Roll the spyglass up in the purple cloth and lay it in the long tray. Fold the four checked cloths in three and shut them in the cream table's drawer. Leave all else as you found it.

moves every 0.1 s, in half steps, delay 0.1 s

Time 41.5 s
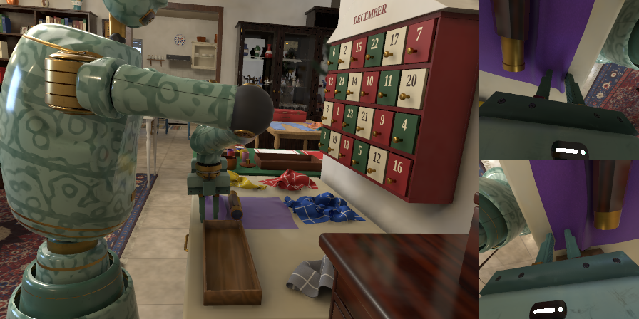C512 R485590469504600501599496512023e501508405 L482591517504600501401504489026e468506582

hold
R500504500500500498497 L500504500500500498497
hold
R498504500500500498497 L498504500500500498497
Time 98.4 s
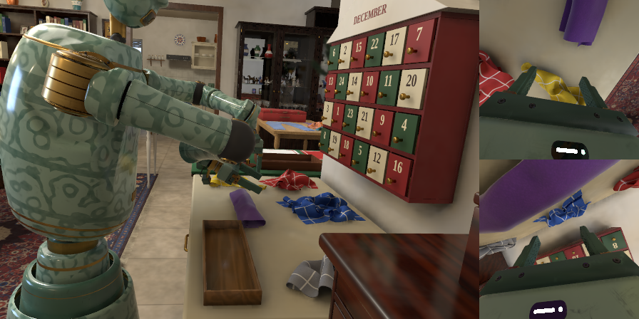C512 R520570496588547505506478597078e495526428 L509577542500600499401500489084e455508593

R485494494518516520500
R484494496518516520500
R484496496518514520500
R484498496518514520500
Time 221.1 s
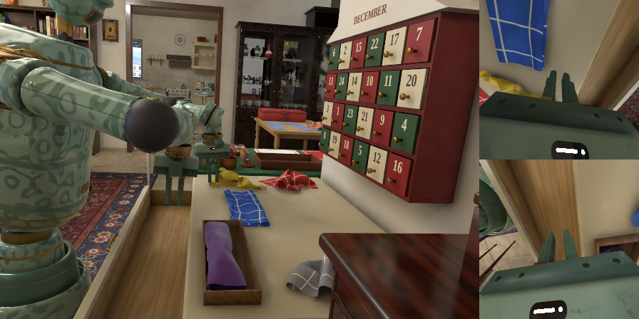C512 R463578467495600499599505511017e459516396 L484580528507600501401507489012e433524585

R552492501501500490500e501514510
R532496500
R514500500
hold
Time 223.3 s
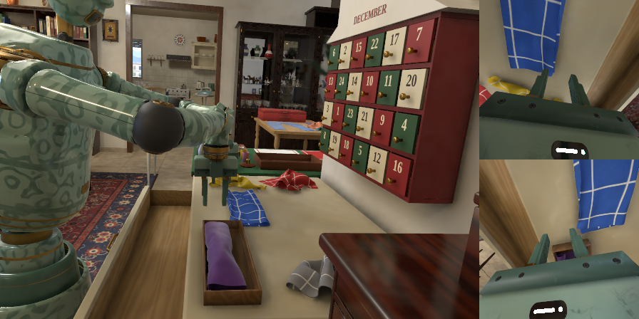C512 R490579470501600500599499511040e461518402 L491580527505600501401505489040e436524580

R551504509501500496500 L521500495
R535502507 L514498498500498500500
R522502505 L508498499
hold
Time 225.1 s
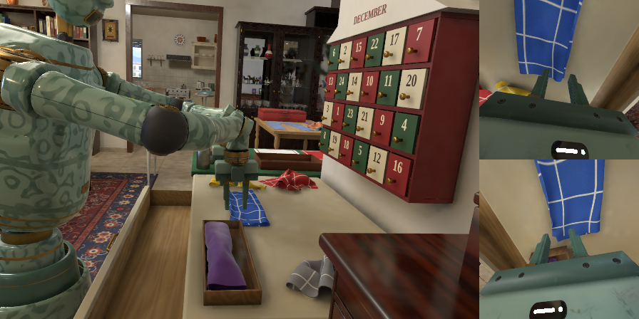C512 R503582472504600500599496511037e462520409 L497583526504600501401504489037e438525575

R498530498 L498530500
R498526498501500496500 L498528500498500498500
R496522499 L498522498
R496516498 L496516499500500498500
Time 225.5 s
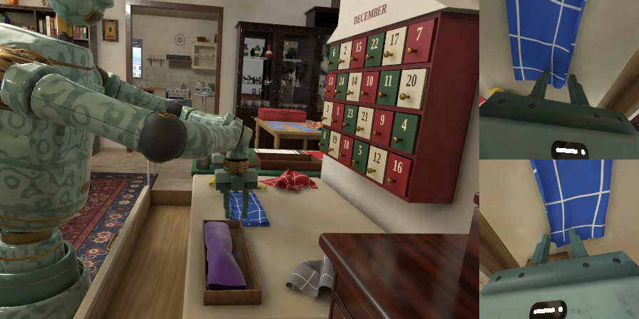C512 R503588472506600500599494511037e461524409 L497589526505600500401505488037e437529574

R496512499 L496512498
R496510499 L496510499
hold
L496502499
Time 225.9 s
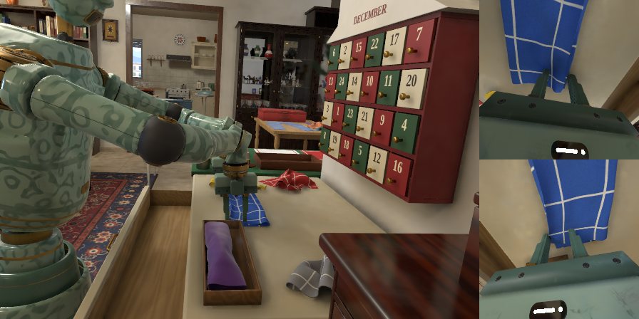C512 R503590472506600500599494511037e460525409 L497591526505600501401505489037e437530574

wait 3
R496504499502500500490 L496500499500500500485
R496504499502500500490
R496502498500500500492
L498502500500500500497
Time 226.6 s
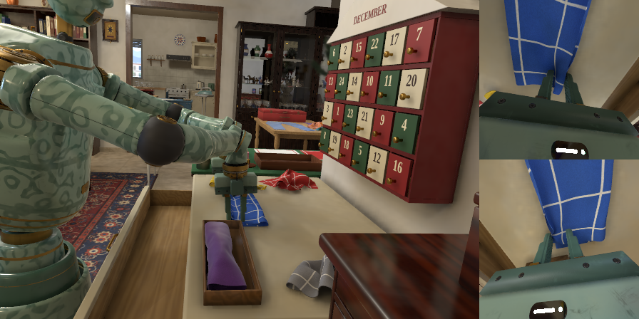C512 R503590472506600501599494511027e460525409 L497590526505600501401505489022e437530574

hold
hold
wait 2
R496504499500500500490 L496500499500500500490
R496504499500500500490 L496500499500500500490
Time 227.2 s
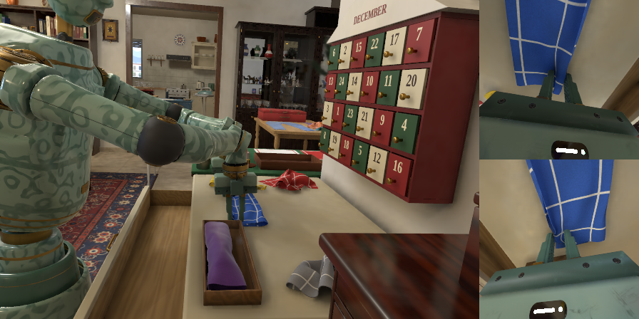C512 R503590472506600500599494511020e460525409 L497590526505600501401505489013e437530574

R496502499500500500490 L498502502500500500494
R496504498500500500494 L498502500500500500494
R496504498500500500495 L498502500500500500494
L498502502500500500494
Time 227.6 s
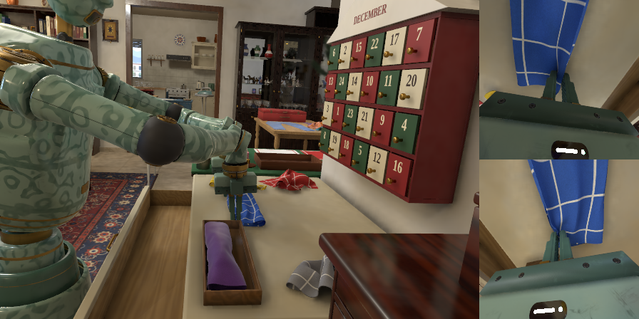C512 R503590472506600501599494511003e460525409 L497590526505600501401505489011e437530574

L498502502500500500494
hold
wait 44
R496502498500500502540
R498498498500500502540
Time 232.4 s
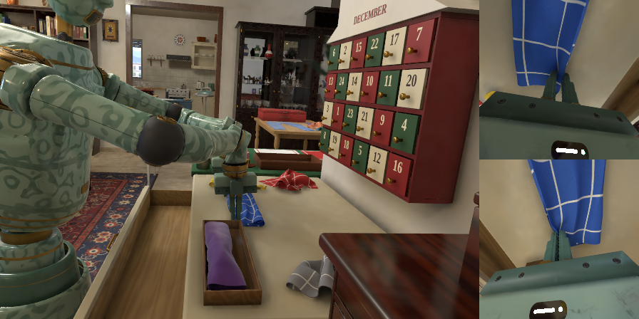C512 R503590472506600501599494511006e460525409 L497590526505600500401505489011e437530574

R498494498500500500525
R498492500
hold
hold
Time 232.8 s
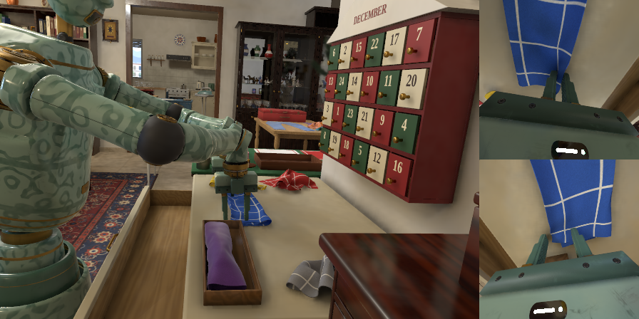C512 R503589472506600501599494511046e460524408 L497590526505600501401505489011e437530574

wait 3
R496492499500500498500
R496484498501500496500
R499480496501500496500
R498482498501500496500 L496502499
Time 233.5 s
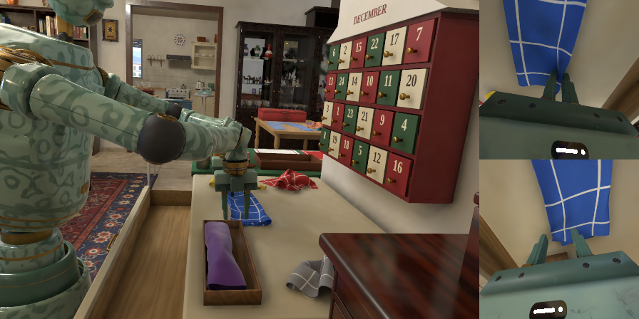C512 R503587471507600501599493511046e461523407 L497590526505600500401505489011e437530574

hold
R496496499
hold
hold
R500504500500502502505
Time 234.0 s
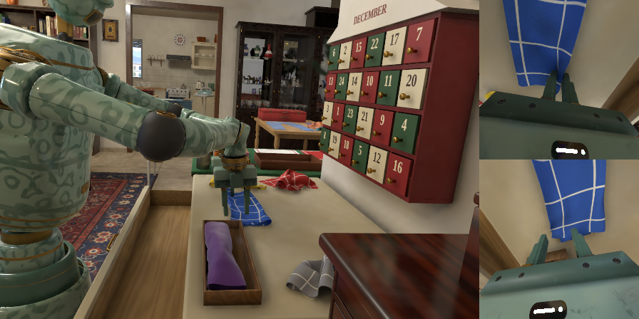C512 R503585471509600501599491512046e461522407 L497590526505600501401505489011e437530574

R502508500499502506500
R504512499497500510500
R504516499496498514500
R500516500
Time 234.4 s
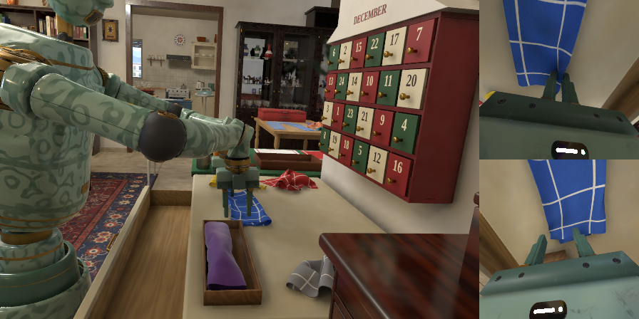C512 R505587471503600500599497511051e461523411 L497590526505600501401505489011e437530574

R496514499
R494512499
R496510499
hold
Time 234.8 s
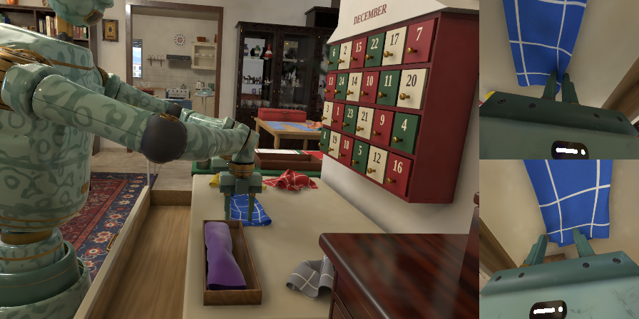C512 R505590471500600499599500512051e461524412 L497590526505600501401505489011e437530574

R496504499
hold
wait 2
R496502499502500502478
hold
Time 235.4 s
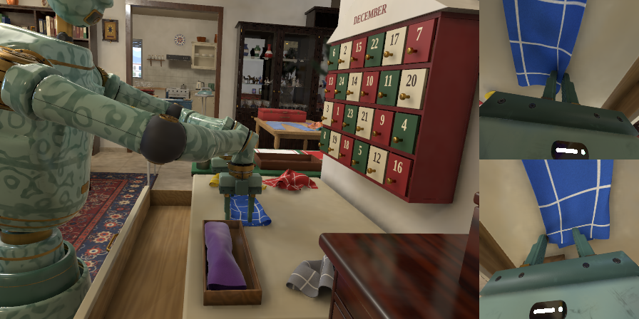C512 R505590471501600500599499511051e461525411 L497590526505600501401505489011e437530574

hold
R494504497500500500497
hold
hold
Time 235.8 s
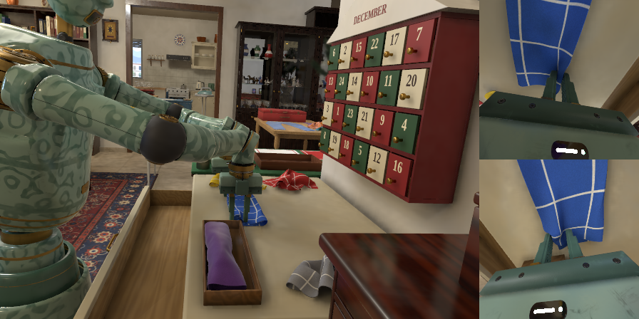C512 R505590471501600500599499511027e461525411 L497590526505600501401505489011e437530574

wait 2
R496504499498500500490
R496504499498500500490
R496504498500500500491
R496504498500500500491
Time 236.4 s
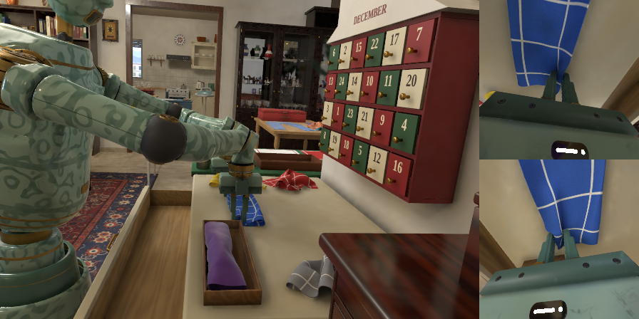C512 R505590472501600499599499512012e461525412 L497590526505600501401505489011e437530574

R494504497500500502494
R494504497500500502494
R494504497500502500495
R496504498500502500495
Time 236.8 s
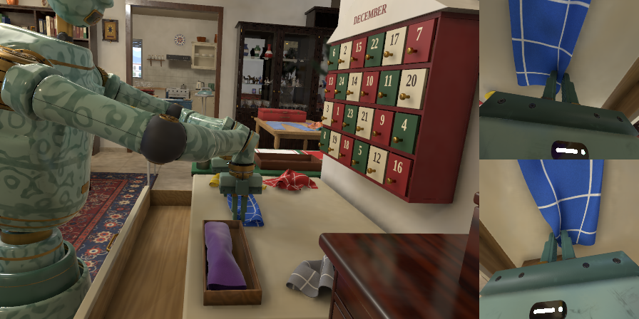C512 R505590471500600500599500512010e461525412 L497590526505600501401505489011e437530574

R496504498500500500495
hold
hold
R496500498 L498498500
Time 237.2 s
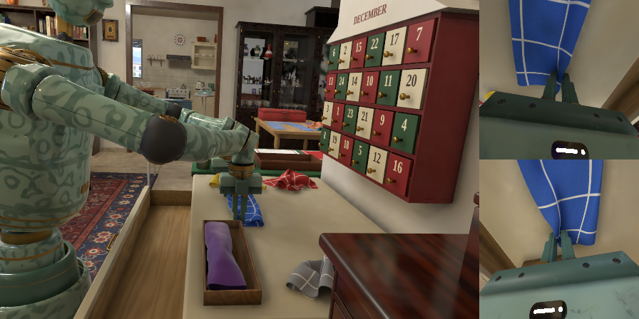C512 R505590471501600500599499511010e461525411 L497590526505600501401505489011e437530574

R496494498 L500492500
R498486498500500498500 L500482500
R500474498 L500472500500500500500
R500466500501500496500 L498464500
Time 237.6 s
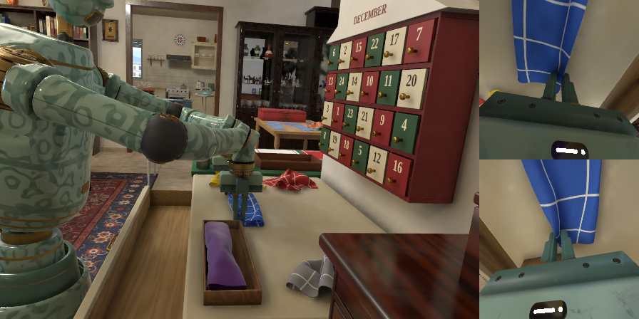C512 R506587471502600500599498511010e461523411 L498587526505600500401505489011e438528574

R498462500501500496500 L498460500500500502500
R496456498 L496454499
R494448497 L492448497
R489440495 L487440494
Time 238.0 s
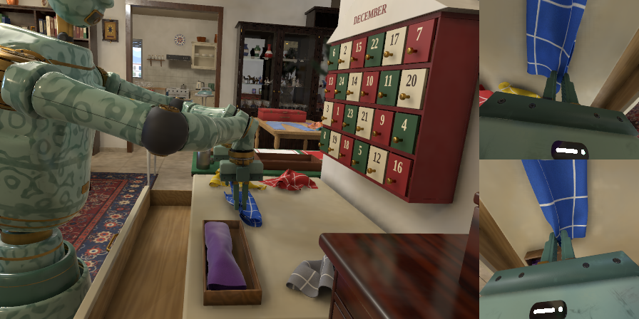C512 R506578471503600500599497511010e462518409 L497578525504600500401504489011e439523575

R481438492 L483438492
R477450487 L477450487
R474468481 L472468482
R468484470 L463486471
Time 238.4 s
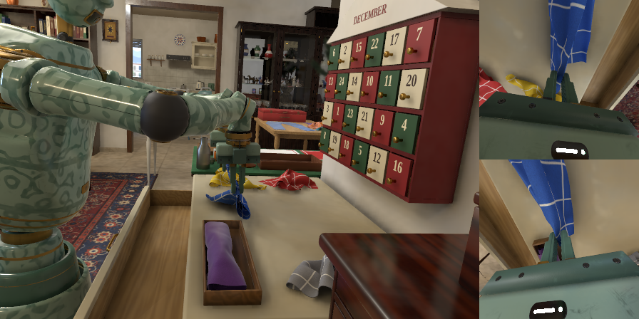C512 R502567469504600500599496511010e462512404 L493567523504600500401504489011e440516577

R459492458500500500500 L457492458
R449496445 L447494445
R442498436 L442496436500500502500
R440498432 L440496432
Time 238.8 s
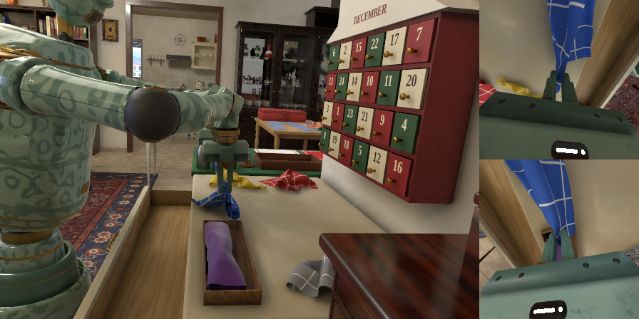C512 R492566458504600501599496511010e458511390 L484566513504600500401504489011e441514574

R442500432 L440498430
R446500435 L444500436
R447502439 L449502441
R451510441 L457508444500500500500
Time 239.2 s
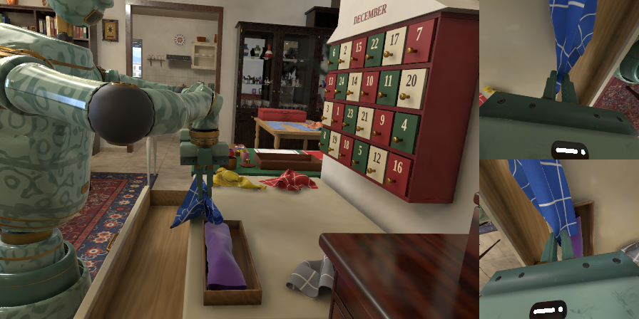C512 R481566445504600501599496512010e451510376 L472566499504600500401504489011e445512567

R455522442498500500500 L461518443
R459532444500500498500 L464530447500500498500e508538455
R460540451500500498500 L468540452
R468544466 L474544464
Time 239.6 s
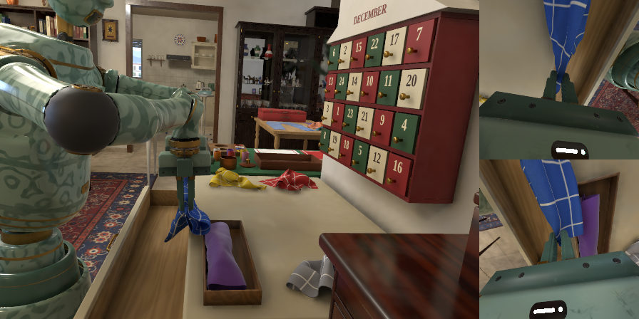C512 R472572434505600501599495511010e441513365 L465572488504600501401504488011e447516558

R476548479 L481546477500500498500
R485552488500500498500 L487550488499500496500
R489554493501500496500 L489554495
R492558497 L492558499
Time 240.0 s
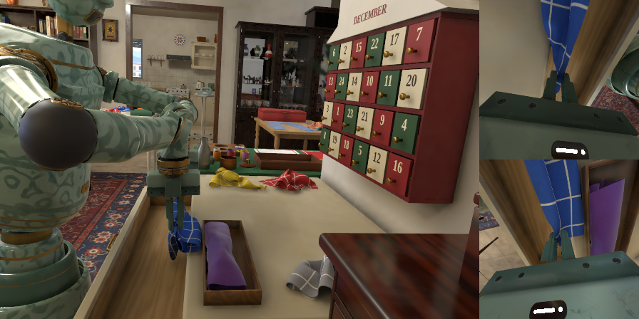C512 R469582430506600501599494511010e437518362 L463582485506600501401506489011e446524556

R492562499501500496500 L494560497501500496500
R494562499 L494560497
R492556497501500496500 L490556499501500496500
R488548498 L488548498
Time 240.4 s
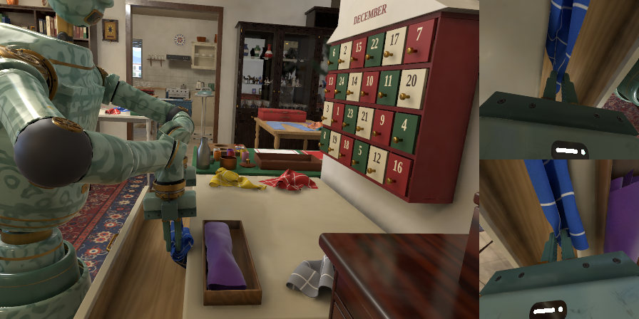C512 R468595430508600501599492511010e435525363 L462595485508600501401508489011e443533555

R484542498501500496500 L484542498501500496500
R476538497501500496500 L476536497501500496500
R470534496501500496500 L470532496501500496500
R466530498501500496500 L466528496501500496500e482534500
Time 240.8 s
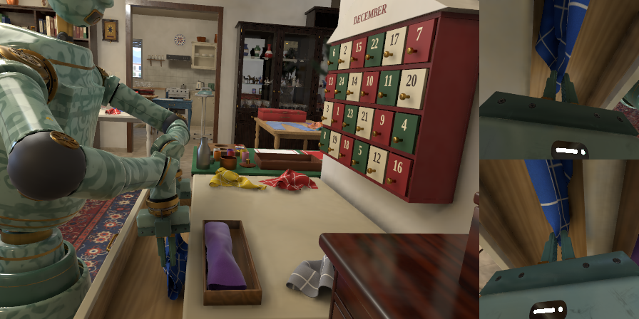C512 R464603430511599501599489511010e433529362 L458603484510599502401510489011e440538554

R464528495501500496500 L464526495e482532500
R464526495 L464526497500500498500e486526500
R466524496 L466524496
R466522496 L468522496500500500500
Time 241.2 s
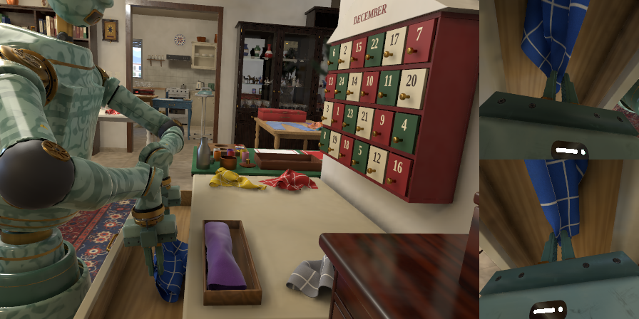C512 R458608429512599501599488511010e429532361 L451608483512599501401512489011e438543554

R466520496500500502500 L468518496
R468518496 L466516496500500502500
R470516496 L468514498
R476512497 L476512499
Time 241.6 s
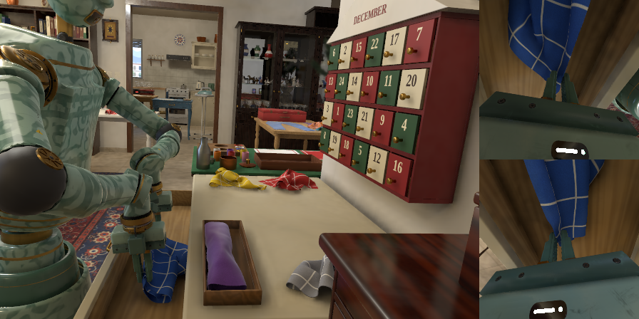C512 R452612428511599501599489511010e427533360 L445612483511599501401511489011e436546553

R482508498500500502500 L484508498
hold
L494500499
hold
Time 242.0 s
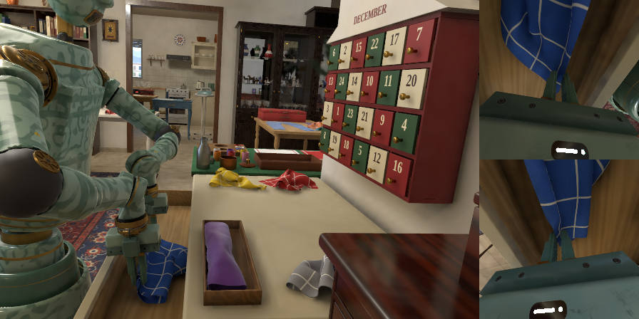C512 R450613428510599502599490511010e426534360 L443613482511599501401511489011e435547553

hold
R500498500 L500496502
R502492500 L504492501
R508482501498500500500 L510480501500500502500
R514472502 L514470502
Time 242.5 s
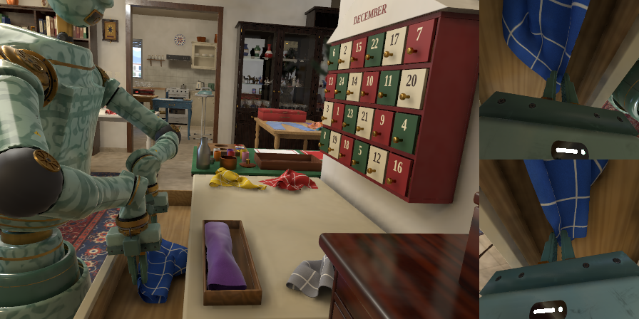C512 R450611428511599501599489511010e427533360 L444611483511599501401511489011e436546553

R516464502500500502500 L516462504
R518460502 L516458502500500502500
R518454502500500502500 L516454502
R518450502 L518450504
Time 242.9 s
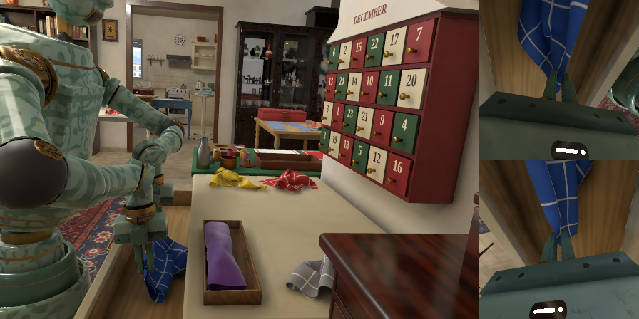C512 R455603429510600501599490511010e429529360 L448603483509600500401509489011e440539554

R518442502 L518442504
R516434504 L516434504
R515430506 L516428504502500500500
R517426506 L515426506
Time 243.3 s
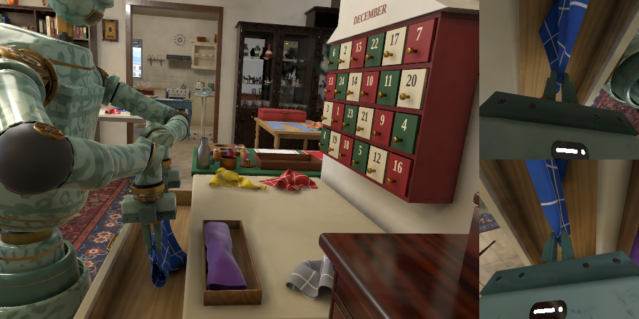C512 R459590429509600501599491511010e432522359 L452590484509600500401509489011e444529555

R519426508 L519426507
R521428509 L521426509e509460511
R527428513 L525426513500500498500
R530426518498500498500 L528426518
